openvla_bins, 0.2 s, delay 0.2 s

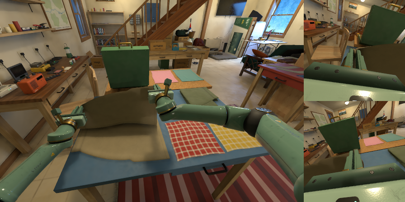R 21 -73 622, -18 -52 83, 98 -10 15, 3. L -389 41 634, -17 -53 83, 99 -10 14, 10. Base. Head -20 34. Camera 1332, 0 -82 -57

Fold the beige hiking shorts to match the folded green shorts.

128 128 128 128 128 128 0 128 128 128 128 128 128 12 128 128 128 128 128
